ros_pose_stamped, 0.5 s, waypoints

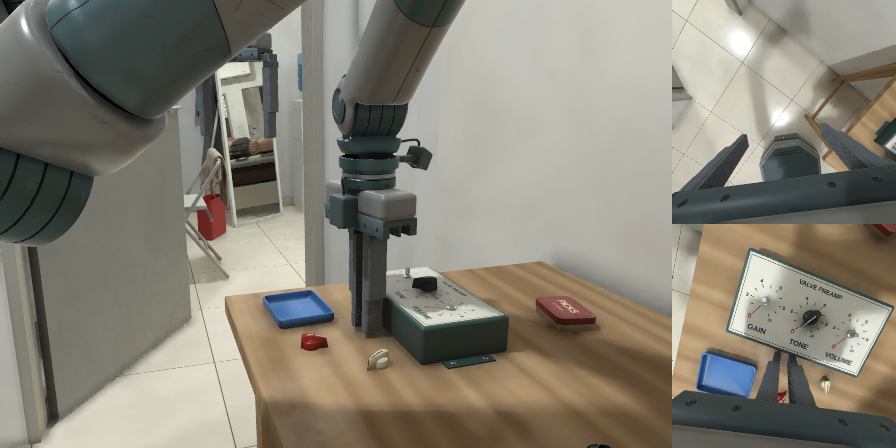R 416 -393 797, 0 0 -100, -55 -84 0, 13. L 651 -33 1003, 0 0 -100, 0 -100 0, 128. Camera -189 -660 1074, 87 44 -23, 45 -89 0
right_pose: {position: {x: 0.4159, y: -0.3934, z: 0.7971}, orientation: {x: -0.959, y: 0.284, z: 0.003, w: 0.001}}
right_gripper: {position: 0.0130}
left_pose: {position: {x: 0.6514, y: -0.0332, z: 1.0028}, orientation: {x: -1.000, y: -0.001, z: 0.001, w: 0.001}}
left_gripper: {position: 0.1280}

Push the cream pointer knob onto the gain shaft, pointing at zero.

right_pose: {position: {x: 0.3517, y: -0.4311, z: 0.8306}, orientation: {x: -0.981, y: 0.192, z: -0.001, w: 0.000}}
right_gripper: {position: 0.0438}
left_pose: {position: {x: 0.6508, y: -0.0330, z: 1.0031}, orientation: {x: -1.000, y: -0.001, z: 0.001, w: 0.000}}
